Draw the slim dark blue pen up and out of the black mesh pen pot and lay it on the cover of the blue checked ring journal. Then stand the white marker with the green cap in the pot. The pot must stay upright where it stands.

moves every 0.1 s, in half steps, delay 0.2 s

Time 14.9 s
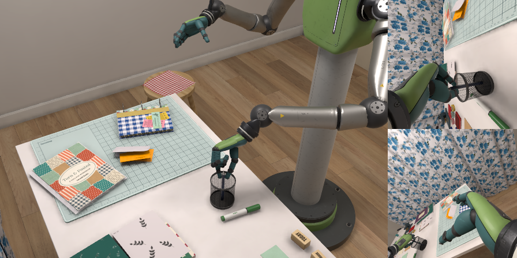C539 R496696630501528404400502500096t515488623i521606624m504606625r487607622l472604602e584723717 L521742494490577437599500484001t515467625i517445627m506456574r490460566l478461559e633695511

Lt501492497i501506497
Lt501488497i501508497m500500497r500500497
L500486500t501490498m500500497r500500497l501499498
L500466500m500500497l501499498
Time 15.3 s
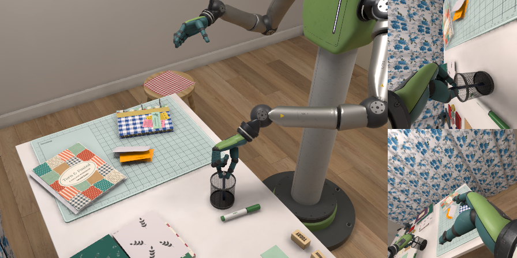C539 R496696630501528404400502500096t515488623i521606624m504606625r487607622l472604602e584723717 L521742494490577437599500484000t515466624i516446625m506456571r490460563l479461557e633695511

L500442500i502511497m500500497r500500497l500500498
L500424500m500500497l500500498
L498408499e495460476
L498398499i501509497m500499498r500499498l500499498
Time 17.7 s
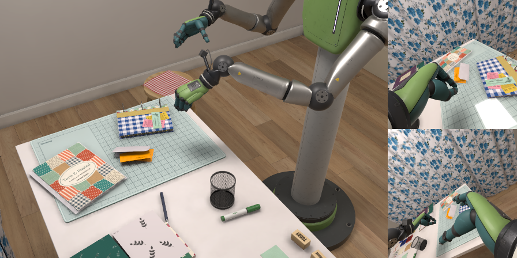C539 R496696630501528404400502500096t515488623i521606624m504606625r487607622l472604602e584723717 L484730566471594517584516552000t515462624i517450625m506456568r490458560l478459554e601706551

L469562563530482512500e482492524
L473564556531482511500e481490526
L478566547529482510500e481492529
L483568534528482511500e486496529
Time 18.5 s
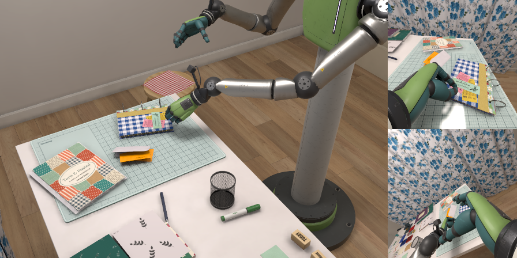C539 R496696630501528404400502500096t515488623i521606624m504606625r487607622l472604602e584723717 L473757589450574544566501575000t515462624i517450625m506456568r490458560l478459554e594704564

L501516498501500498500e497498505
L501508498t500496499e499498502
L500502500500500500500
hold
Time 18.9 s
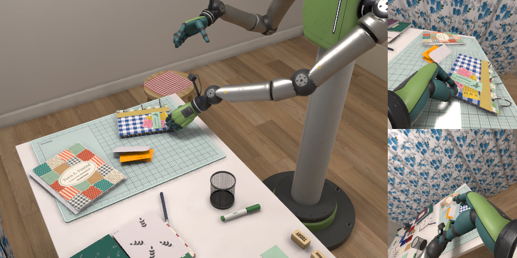C539 R496696630501528404400502500096t515488623i521606624m504606625r487607622l472604602e584723717 L473762589449573545565500576000t515463624i518452624m506456568r490458560l478459554e593703565

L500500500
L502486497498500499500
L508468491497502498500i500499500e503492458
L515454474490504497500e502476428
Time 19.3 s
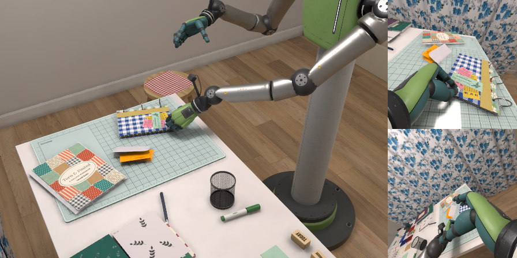C539 R496696630501528404400502500096t515488623i521606624m504606625r487607622l472604602e584723717 L473761588449573544566500576000t515463624i518452624m506456568r490458560l478459554e593703564

L520446456483508493500t500496499e504464412
L525456436479512488500e507462414
L526474418476514486500t500496498e510464425
L524490405471514486500e513464434
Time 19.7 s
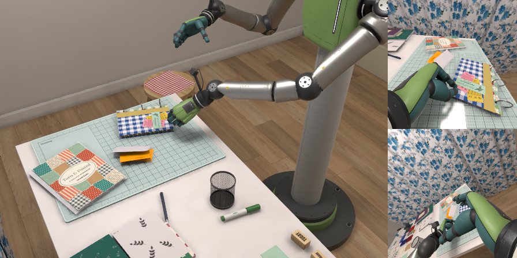C539 R496696630501528404400502500096t515488623i521606624m504606625r487607622l472604602e585723717 L477752581453579540569505573000t515463624i518452624m506456568r490458560l478459554e594697547

L523498403471514486500e512466442
L523502403471514486500e516474452
L522504404473514487500t500497499
L522508404473514487500
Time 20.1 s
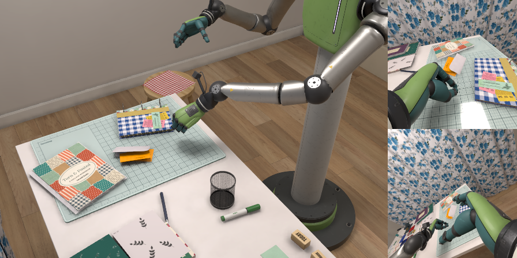C539 R496696630501528404400502500096t515488623i521606624m504606625r487607622l472604602e585723717 L482751560465590526576511563000t515463624i518452624m506456568r490458560l478459554e597690534

L524512405473512487500
L523514407475512488500
L525518408475512488500i500498500e510478474
L525520411476510489500e508480477
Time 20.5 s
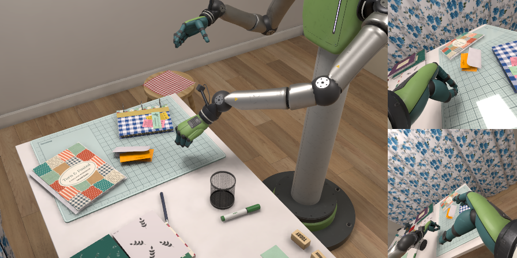C539 R496696630501528404400502500096t515488623i521606624m504606625r487607622l472604602e584723717 L489753536477597507585516551000t515464624i518453624m506456568r490458560l478459554e601686527

L523520419478510490500
L519520430482510492500
L516520440483508493500
L514518451487506495500
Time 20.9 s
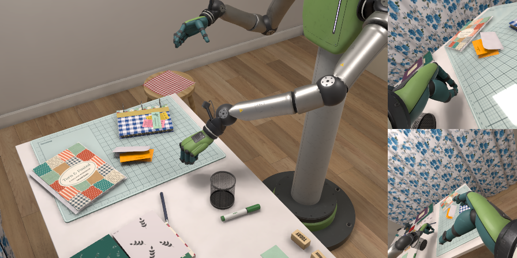C539 R496696630501528404400502500096t515488623i521606624m504606625r487607622l472604602e584723717 L493757520484599494589517542000t515464624i518452624m506456568r490458560l478459554e602683523

L512514463491504495500
L508508477493502496500
L502502492
hold
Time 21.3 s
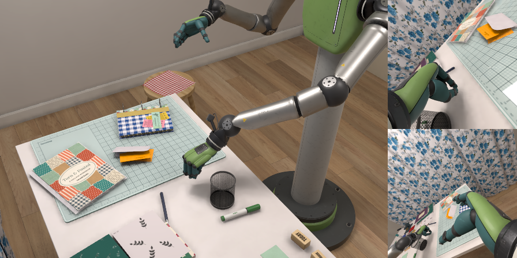C539 R496696630501528404400502500096t515488623i521606624m504606625r487607622l472604602e584723717 L497761509488598485592516537000t515464624i518452624m506456568r490458560l478459554e603683522

Li500498500
Lt500495498
Lt505497499i499490502m500501502r500500501
Lt528484494i498461504m499501520r500503510l500500502
Lt543470482i500429492m498471552r498494540l501501521
Lt540458468i507421475m498417547r494450558l493478546
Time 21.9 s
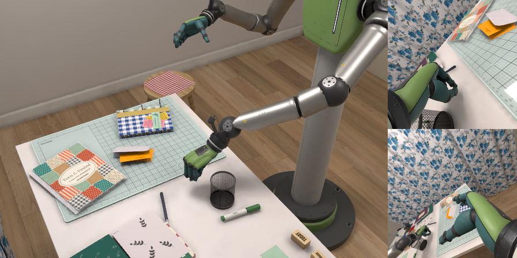C539 R496696630501528404400502500096t515488623i521606624m504606625r487607622l472604602e584723717 L497761509488598485592517537000t518462623i518448626m506457570r490459561l478459555e603683522

Lt518454459i509445471m499397512r491404531l483434538
Lt498463468i508471477r493407494l478423509
Lt493479481r499448477l488447487
Lt497493493m500490491r501484487l498480487
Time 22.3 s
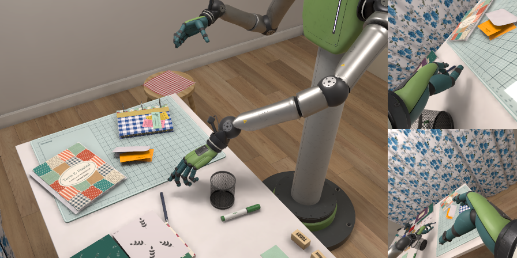C539 R496696630501528404400502500096t515488623i521606624m504606625r487607622l472604602e584723717 L497761509488598485592517537031t563406580i525361603m504358613r482373612l462401602e603683522

Lt496497499m500493493r501495495l502492493
L497510501t497498500i501499499l501495495
L493522501502500501500t498499500
L490530501t498499501i500500499
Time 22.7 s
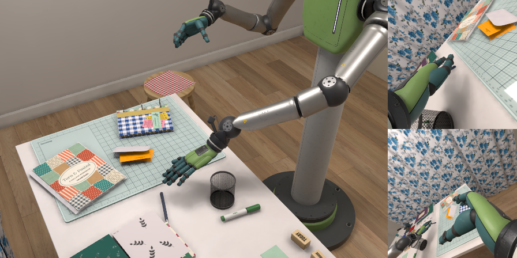C539 R496696630501528404400502500096t515488623i521606624m504606625r487607622l472604602e584723717 L497761509488598485591517537031t557398574i526356597m504347603r482356598l460379587e603684523

L489532499501502503500t498499501
L488534500
L488534500502500501500t500499500i500500499
L490530501502500501500t501500500i500500499
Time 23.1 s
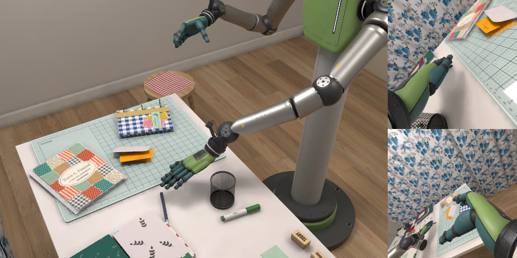C539 R496696630501528404400502500096t515488623i521606624m504606625r487607622l472604602e584723717 L494768509487598486592517536029t555396574i527358599m504346602r482355598l460377585e599688530

L494524499
L496514500t501500500i500499499
L497504501499500502500i501496495
Lt501500500
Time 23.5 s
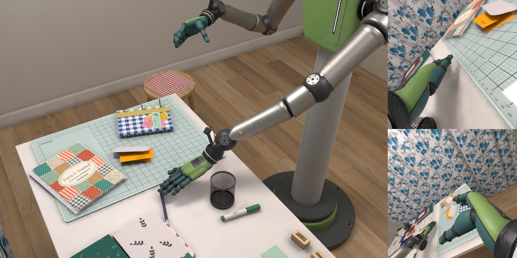C539 R496696630501528404400502500096t515488623i521606624m504606625r487607622l472604602e584723717 L493774509487598487592517536027t556396575i526361602m504346602r482355598l460377585e594690539

hold
Li500497496
hold
hold
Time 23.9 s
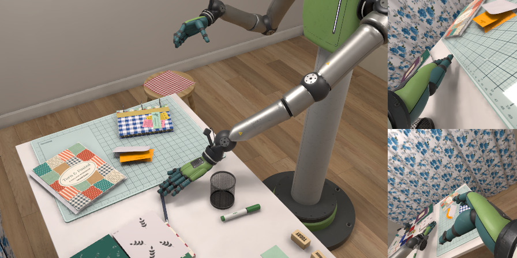C539 R496696630501528404400502500096t515488623i521606624m504606625r487607622l472604602e584723717 L492774509486598487591518536029t557397574i527360601m504346602r482355598l460377585e594690539

L500504500t499500500
L500510500
L499512502501500498500
L499512502
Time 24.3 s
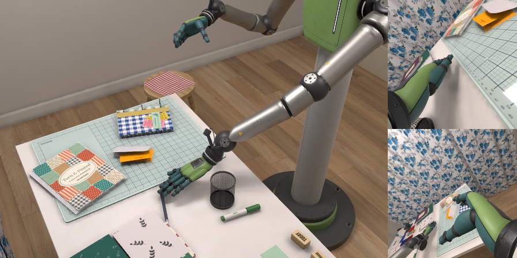C539 R496696630501528404400502500096t515488623i521606624m504606625r487607622l472604602e584723717 L492775509486598487591518536028t556396574i526359601m504346602r482355598l460377585e594691540

hold
hold
hold
hold
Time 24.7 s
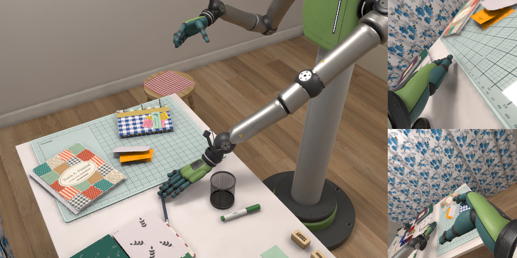C539 R496696630501528404400502500096t515488623i521606624m504606625r487607622l472604602e584723717 L492777509487598487592517536028t556396574i526359601m504346602r482355598l460377585e591691545

L503502502
L509504505
L508504502
hold
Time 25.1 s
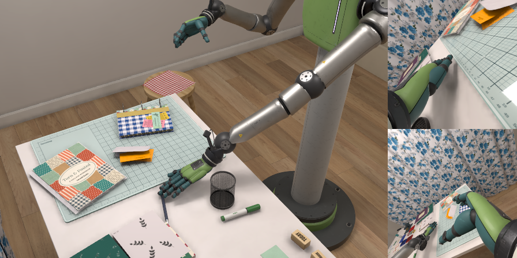C539 R496696630501528404400502500096t515488623i521606624m504606625r487607622l472604602e584723717 L493777510487598487592517536029t556396574i526359601m504346601r482355598l460377585e593692542

hold
hold
L504500505m501501501
L509500508e513492473
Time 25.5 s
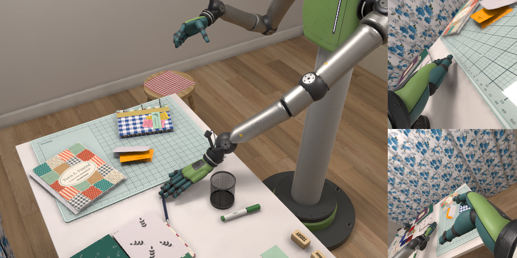C539 R496696630501528404400502500096t515488623i521606624m504606625r487607622l472604602e584723717 L494777510487598487592517536029t556396574i526359601m504345601r482355598l460377585e594692541

L512502507
L511502509m501502502
hold
Lm501503503
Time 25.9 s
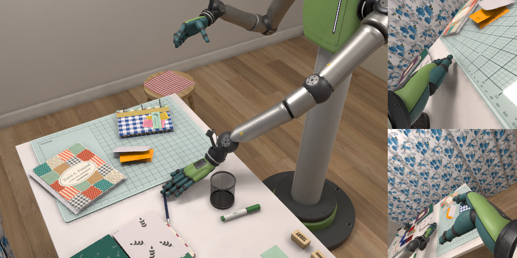C539 R496696630501528404400502500096t515488623i521606624m504606625r487607622l472604602e584723717 L495777511487598487591517536029t556396574i526359601m504345600r482355598l460377585e597691536

Lm500501501
hold
hold
L493498496501494498500
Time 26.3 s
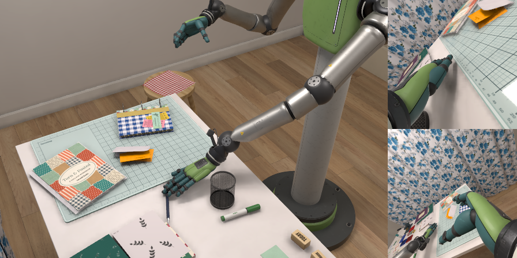C539 R496696630501528404400502500096t515488623i521606624m504606625r487607622l472604602e584723717 L496778511487598487592517536028t556396574i526359601m505347602r482355598l460377585e597691535

L487498490499486497500m499500500
L493496496500482496500
L505496503500482496500
L511496509500486496500
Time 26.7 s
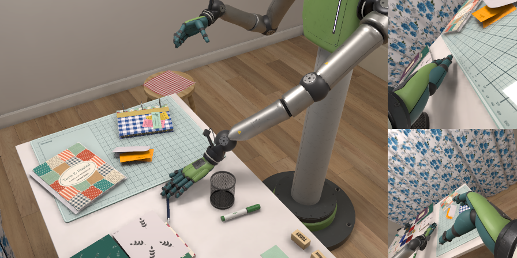C539 R496696630501528404400502500096t515488623i521606624m504606625r487607622l472604602e584723717 L494777511490599487588515544028t556396574i526359600m504347602r482355598l460377585e594691540

L512496516503490495500
L512494519504494493500
L514494515504496493500
L514494515503496495500
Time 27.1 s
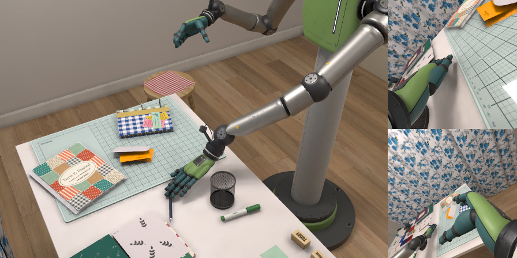C539 R496696630501528404400502500096t515488623i521606624m504606625r487607622l472604602e584723717 L497776513495599488585511552028t556396574i526359600m504347602r482355598l460377585e595690537

L514494515503496495500
L514496515505496496500
L516496516505496496500
L517496514503498495500
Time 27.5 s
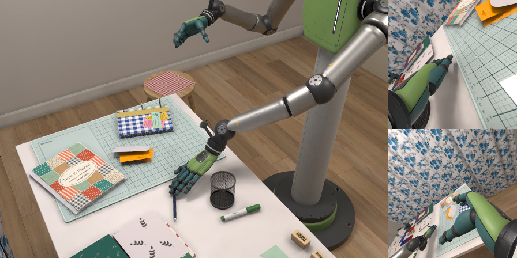C539 R496696630501528404400502500096t515488623i521606624m504606625r487607622l472604602e584723717 L500775517499600490584507555028t556396574i526359600m504347602r482355598l460377585e598689532

L514494512503500495500
L508498507
hold
L501500503
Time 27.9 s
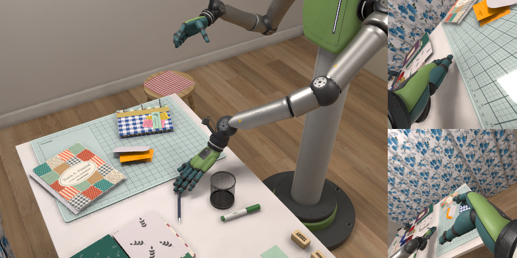C539 R496696630501528404400502500096t515488623i521606624m504606625r487607622l472604602e584723717 L503774519502600492583503556028t556396574i526359600m504347602r482355598l460377585e600688530

hold
hold
L492498493499494497500
L487496490497488494500
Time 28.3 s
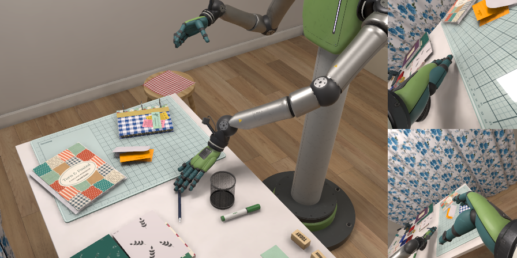C539 R496696630501528404400502500096t515488623i521606624m504606625r487607622l472604602e584723717 L504774520502600492583503555028t556396574i526359600m504347602r482355598l460377585e600688529

L496494495499484490500
L507494499500484491500
L512494502503486495500e495490497
L514494508503490495500
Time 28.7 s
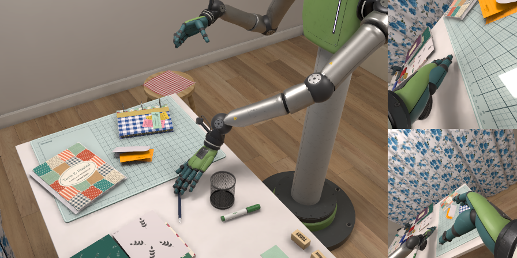C539 R496696630501528404400502500096t515488623i521606624m504606625r487607622l472604602e584723717 L503773518509599492577498564028t556396574i526359600m504347602r482355598l460377585e596688534

L515496506503492495500
L516496509502492497500
L517496507502490497500
L515496506504490498500
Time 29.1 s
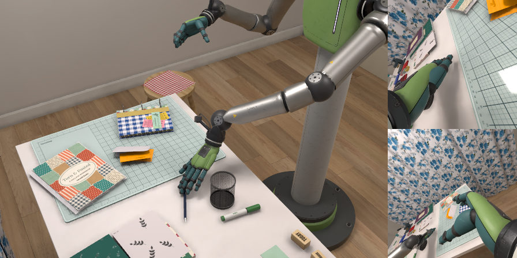C539 R496696630501528404400502500096t515488623i521606624m504606625r487607622l472604602e584723717 L507772520512599495572495570028t556396574i526359600m504347602r482355598l460377585e596686532

L514498508504492498500
L514498508502492497500
hold
L502500501
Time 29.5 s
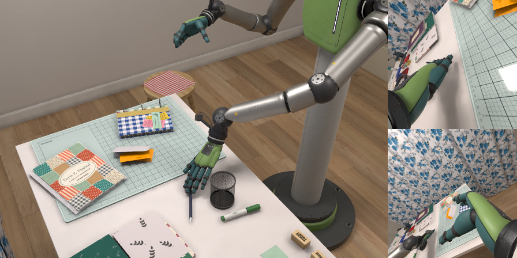C539 R496696630501528404400502500096t515488623i521606624m504606625r487607622l472604602e584723717 L510771522514599498566492574028t556396574i526359600m504347602r482355598l460377585e597686530

hold
hold
hold
L496480500498504499500
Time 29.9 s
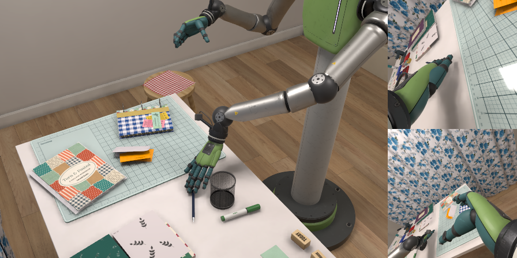C539 R496696630501528404400502500096t515488623i521606624m504606625r487607622l472604602e584723717 L510771522515599498566492575028t556396574i526359600m504347602r482355598l460377585e597686530

L488462500494508499500
L479454500490518497500
L473458499484526496500
L470468497481530494500
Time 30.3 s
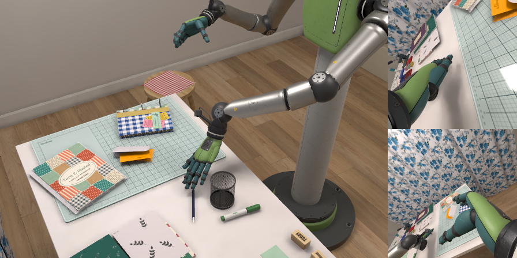C539 R496696630501528404400502500096t515488623i521606624m504606625r487607622l472604602e584723717 L508764522516599493571494570028t556396574i526359600m504347602r482355598l460377585e597683529

L471476495481530494500
L473482494482530495500e483482509
L473482494481530496500
L472484496480530495500
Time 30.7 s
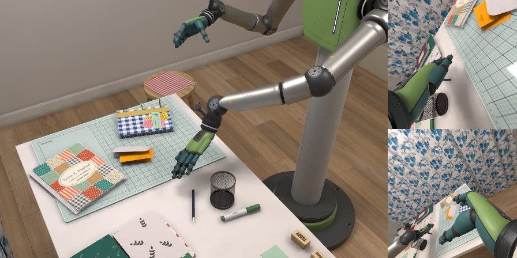C539 R496696630501528404400502500096t515488623i521606624m504606625r487607622l472604602e584723717 L501758520516595475585499552028t556396574i526359600m504347602r482355598l460377585e593679531

L475486495482528495500
L484490496489518499500
hold
hold
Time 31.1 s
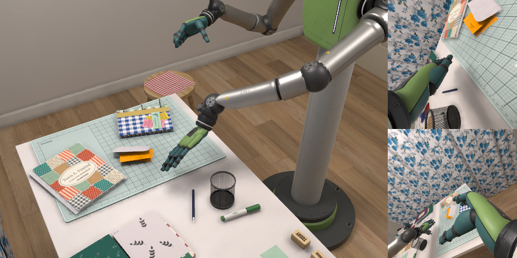C539 R496696630501528404400502500096t515488623i521606624m504606625r487607622l472604602e584723717 L496755519513591460594502534028t556396574i526359600m504347602r482355598l460377585e591677533

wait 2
Lt503501501i500499499m500501501
Lt518518511i496507507m500519515r500509508l500501501
Lt521546529i492518515m500572521r502545523l501517512
Lt500573543i491527519m501600487r505588506l510559515
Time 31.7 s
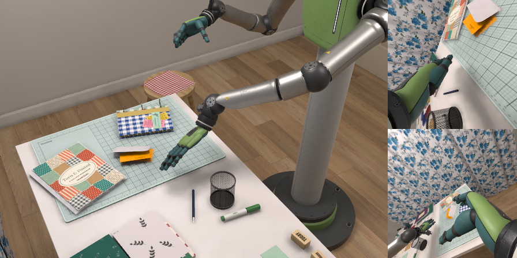C539 R496696630501528404400502500096t515488623i521606624m504606625r487607622l472604602e584723717 L496755519512591460594502534029t558398575i526359600m504348603r482356598l460377585e591677533

Lt457587539i493525515m502579458r507589461l517578485
Lt445569521m501534458r506553451l514558462
Lt459540504i499510504l511520464
Lt479518497i500505502m501502493r500501492l505502486
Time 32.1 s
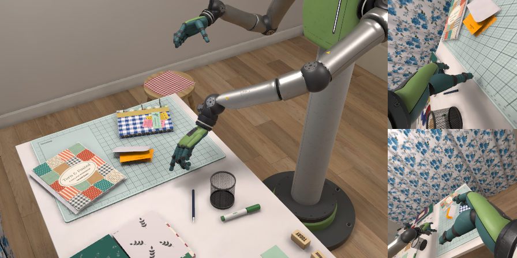C539 R496696630501528404400502500096t515488623i521606624m504606625r487607622l472604602e584723717 L496755519512591460594502534048t549484625i516388621m505454588r489457588l471454588e591677533

Lt490508498m501500495r500500494l502500494
Lr500499495
Ll500500498
Ll500500499
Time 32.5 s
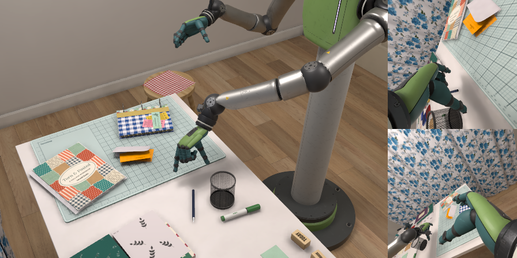C539 R496696630501528404400502500096t515488623i521606624m504606625r487607622l472604602e584723717 L496755519512591460594502534071t517511623i515394624m506457575r490460568l479461561e591677533

Lt500492501i500503501
L499502497498504499500t500486502i500508502
L499504493497506498500t500485499i500513501
L500504491497508498500t500487493i500514497
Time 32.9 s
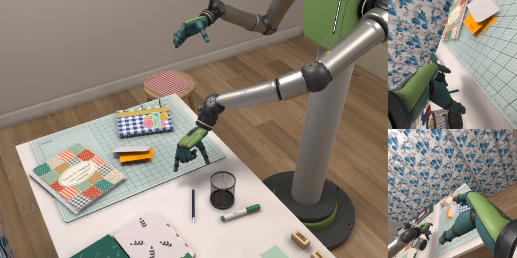C539 R496696630501528404400502500096t515488623i521606624m504606625r487607622l472604602e584723717 L496755518512591460594502533062t516504624i515398625m507456574r490460566l479461559e591677533

L499504490497508498500t500488486i500511493
L500506488497508501500t500490485i500511485
L500506488497510501500t501490490i501511486
L501506487497510498500t501488495i501510491
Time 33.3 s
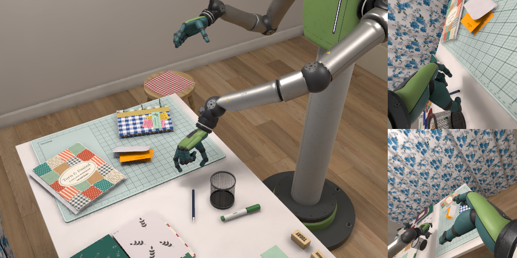C539 R496696630501528404400502500096t515488623i521606624m504606625r487607622l472604602e584723717 L496756516510590457596502527035t516487612i515417617m507456574r490460566l479461559e592677532

L501508487495510497500i501510497
L501508487494512499500t500497499i500506499
L502508485496512500500i501506500
L502508485496510500500
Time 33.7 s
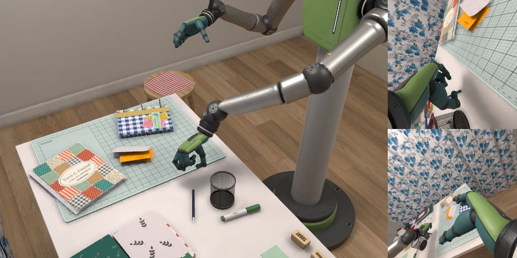C539 R496696630501528404400502500096t515488623i521606624m504606625r487607622l472604602e584723717 L496758513508588453598502519018t517476607i517430608m507456574r490460566l479461559e593678531

L502508485496510500500t500499500
L502508485497510498500t501497500
L503508483497508498500t500499500i500501499
L502508485496508500500t500498499i500503498m500500498r500500498l500500499
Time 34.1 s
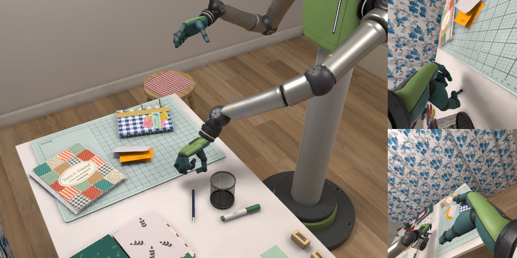C539 R496696630501528404400502500096t515488623i521606624m504606625r487607622l472604602e584723717 L496760509505586449599501511016t517475606i518433608m507456574r490460566l479461559e594679530

L503508486496508500500t500498500i499500500m499500500r499500500l500501500
L503508486498508499500t500498500i500501500r500500499l500501500
L503508486498508499500i500499501m500500501r500500501l500500501
L504508484498506499500
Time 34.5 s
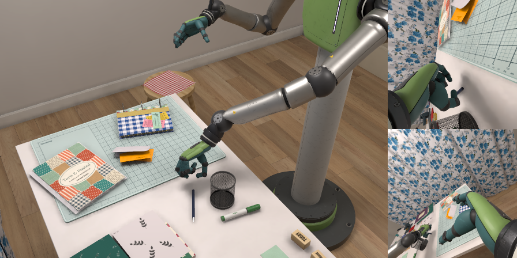C539 R496696630501528404400502500096t515488623i521606624m504606625r487607622l472604602e584723717 L497761506502585447600501505013t517473606i517434607m506457574r490460565l479461559e595679529

L504508484498506499500
L503508486497506501500
L503508486497504501500
L504508489498504499500
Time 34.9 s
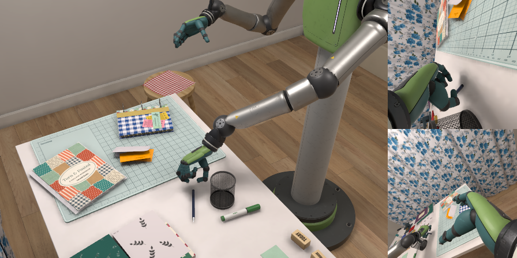C539 R496696630501528404400502500096t515488623i521606624m504606625r487607622l472604602e584723717 L498763502499584445600501500012t517473606i518434608m506457574r490460566l478461560e596680528

L503506490498504499500
L502504492
L501502494
L501502498
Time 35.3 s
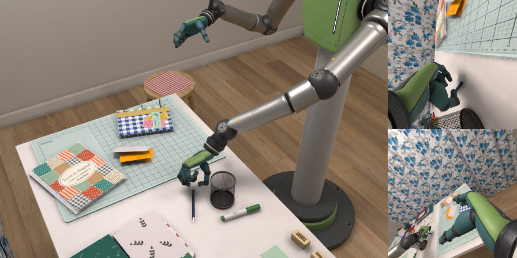C539 R496696630501528404400502500096t515488623i521606624m504606625r487607622l472604602e584723717 L498764500499583444600500498012t517473606i518434608m506457574r490460566l478461560e596681528

hold
hold
hold
L497508494
L496518486
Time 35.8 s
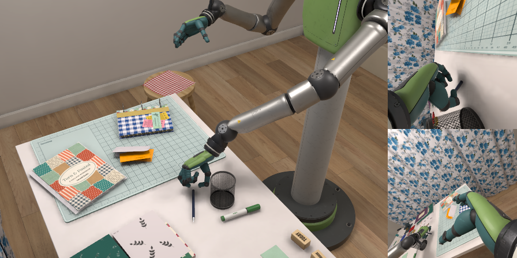C539 R496696630501528404400502500096t515488623i521606624m504606625r487607622l472604602e584723717 L498765500499583444600500498012t517473606i518434608m506457574r490460566l478461560e597681528

L496526486
L497526489
L499522493
L499518497
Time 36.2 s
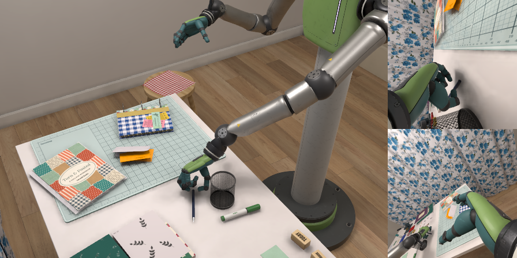C539 R496696630501528404400502500096t515488623i521606624m504606625r487607622l472604602e584723717 L498769497499583444600500498012t517473606i518434608m506457574r490460566l478461560e594685534

L498510499
hold
hold
Lt501497500i500503500
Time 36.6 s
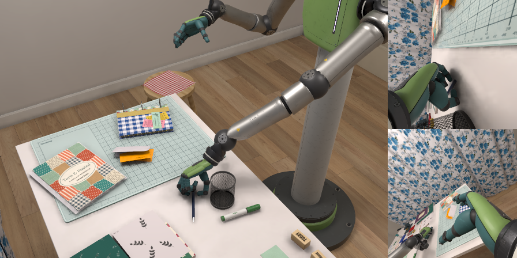C539 R496696630501528404400502500096t515488623i521606624m504606625r487607622l472604602e584723717 L497772497499583444600500498012t517473606i518434608m506457574r490460566l478461560e593687538

Lt501495500i501505500
hold
Lt500497500i500505500
Li500505500
